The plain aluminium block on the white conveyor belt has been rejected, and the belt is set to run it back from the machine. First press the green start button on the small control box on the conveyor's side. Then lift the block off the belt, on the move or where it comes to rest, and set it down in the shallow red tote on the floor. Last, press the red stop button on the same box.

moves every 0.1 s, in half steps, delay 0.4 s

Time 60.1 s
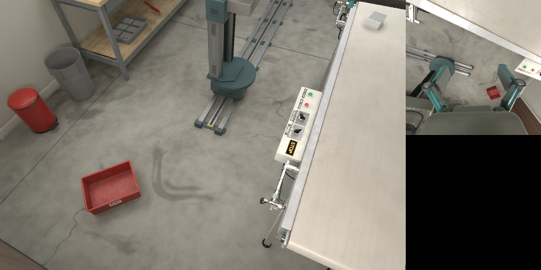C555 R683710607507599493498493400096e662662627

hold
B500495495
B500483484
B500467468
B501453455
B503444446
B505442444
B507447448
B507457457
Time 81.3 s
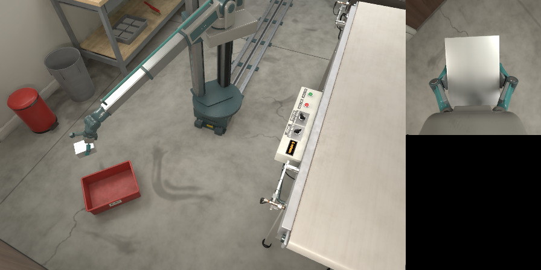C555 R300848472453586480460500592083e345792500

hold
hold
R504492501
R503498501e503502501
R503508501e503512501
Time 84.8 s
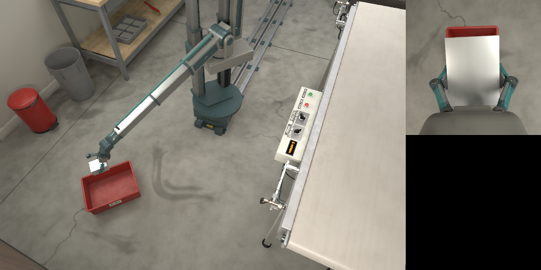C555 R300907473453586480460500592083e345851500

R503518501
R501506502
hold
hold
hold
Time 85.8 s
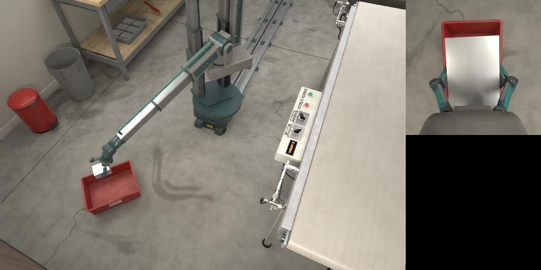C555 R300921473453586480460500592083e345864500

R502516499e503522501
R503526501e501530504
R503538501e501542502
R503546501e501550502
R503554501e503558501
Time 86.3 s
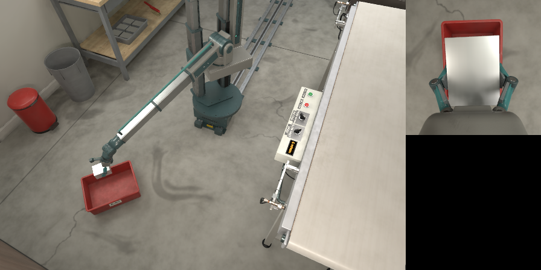C555 R300921472453586480460500592083e345865500

R503564501e503568501
R503564501e503566501
R500556500e501560502
R500538500e501544502
R500540500e501546502
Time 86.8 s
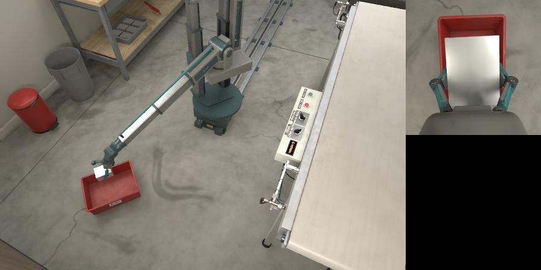C555 R300931472453586480460500592083e345874500

R503544501e501548502
R503550501e503554501
R503552501e504556501
R503548501e501552502
R503550501e501552502
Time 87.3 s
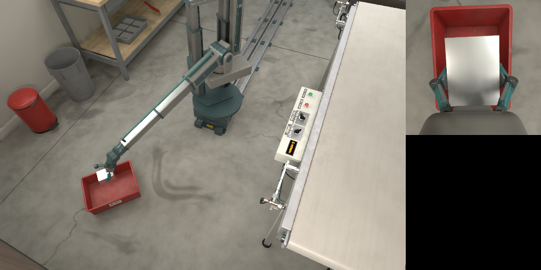C555 R300943472453586480460500592083e345886499

R502552499e501556502
R500552500e501558502
R500554500e501558502
R501542502e501546502
R503542501e501546502
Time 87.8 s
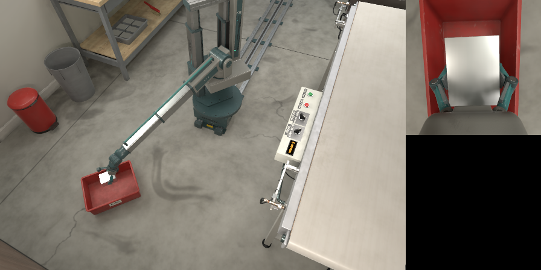C555 R300954472453586480460500592083e345898500

R503544501e503548501
R503550501e503554501
R502554499e503558501
R502548499e501554504
R502546499e501550502
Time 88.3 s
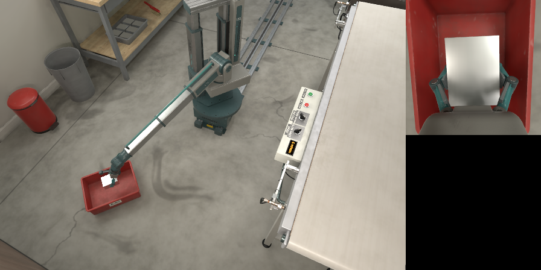C555 R300966473453586480460500592083e345909500

R500546500e501550502
R501536502e501542504
R501538502e503542501
R503540501e503546503
R502548499e504554501
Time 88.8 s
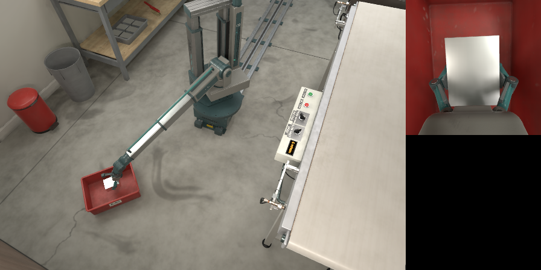C555 R300978472453586480460500592083e345921500

R502548499e501552502
R500542500e501548502
R500534500e501540502
R500524500
R502512499e503518501
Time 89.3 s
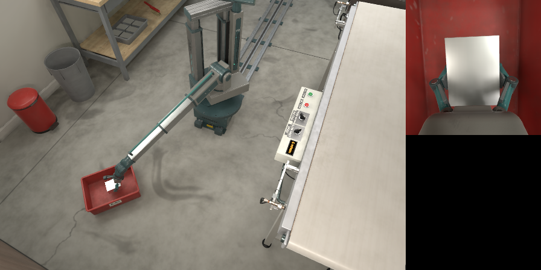C555 R301988473453586480460500592083e345931500

R503502501
hold
hold
hold
R500508500498500501513
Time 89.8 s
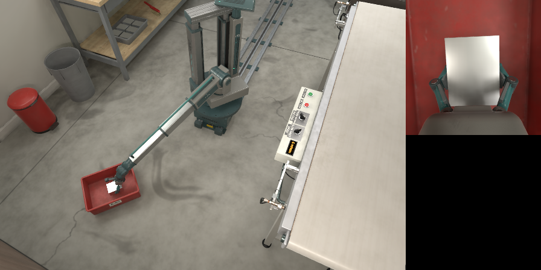C555 R300996472453586480460500592083e345939500

hold
R500506500
R500504500
R500498500
R501494502
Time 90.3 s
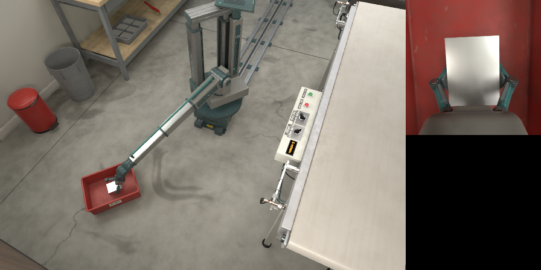C555 R300996472453586480460500592083e345940500

R505474503
R510446505
R517406507
R525374511
R530348513499502498500
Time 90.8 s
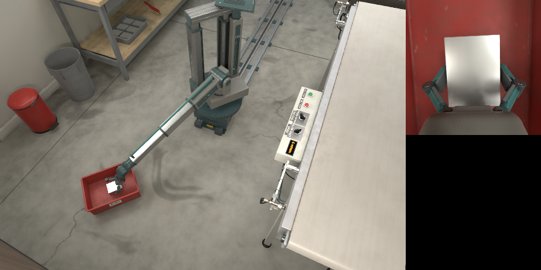C555 R300996472453586479460500592096e345940500

R534332514497504499500
R541326516495508497500
R547330516494508496500
R551356513494508496500
R546388510495506497500
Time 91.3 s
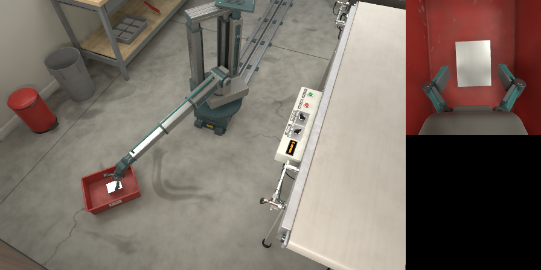C555 R303981474453586479460501592096e349924502

R532432506
R516466503497502499500
hold
hold
R501500502
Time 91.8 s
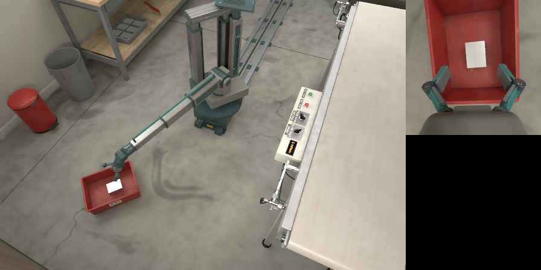C555 R313947477454586478465505593096e358895506

hold
hold
hold
R500504500
hold
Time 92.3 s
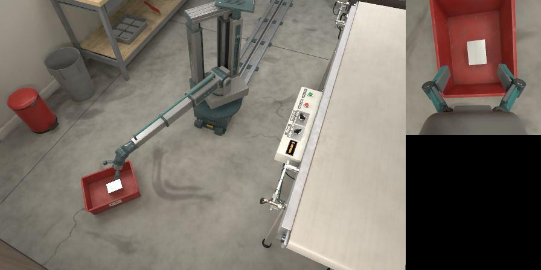C555 R315943477454586478466506594096e359891506

hold
hold
hold
R513470502500502500500
R529436505497504499500
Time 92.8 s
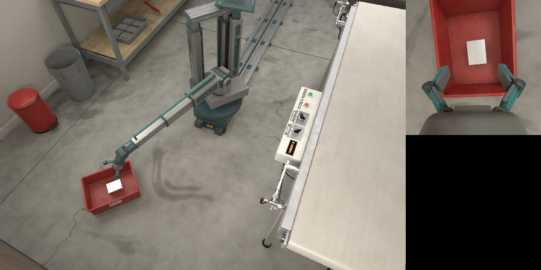C555 R315943477454586478466506594096e360892506

R561398507495506497500
R590380510492506496500
R616376512492506494500
R633380513492506494500
R644388513491504492500
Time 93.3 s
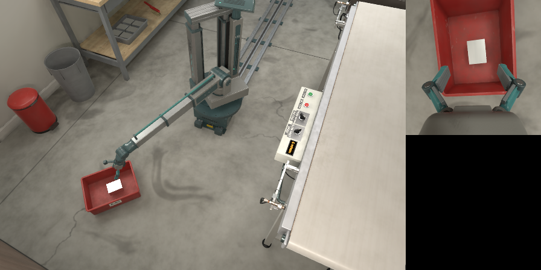C555 R316942477454586478466506594096e361889507

R648392514491504492500
R651396511489504493500
R652398513491504492500
R654400512491504492500
R652400513491504491460
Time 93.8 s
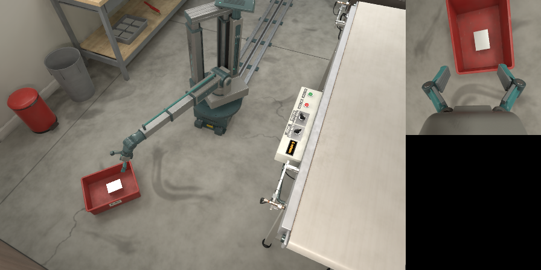C555 R338916480456586475471512595096e381868511

R654400512491504491460
R652400513491504491460
R654398512491502491500
R654398512491502491460
R652398513490502489460
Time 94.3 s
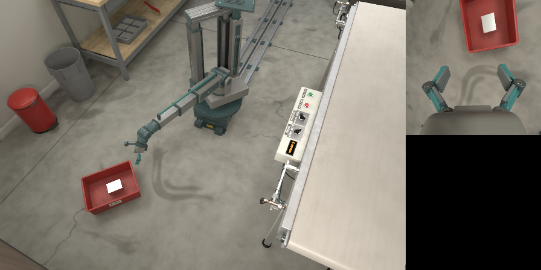C555 R368896482459586470474520594096e407850518

R652400513492502488460
R652400513492500488460
R653400510492500488464
R653398510492498488500
R653398510492498488500
